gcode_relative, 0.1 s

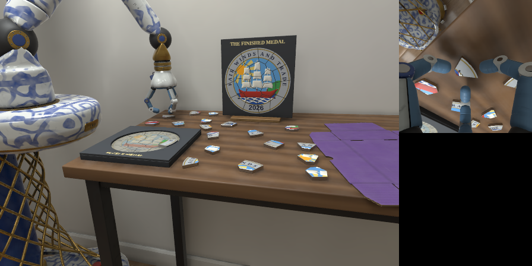R 344 302 21, 0 -1 -100, 95 33 0, 47, tips 0 -32 133, 27 15 133, -28 16 133. Base. Camera 738 -608 246, -27 91 -30, 96 27 -5

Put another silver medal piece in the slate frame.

G91 G1 X0.3 Y-0.6 Z-3.5 A0.0 B0.0 C-0.5 S47.7
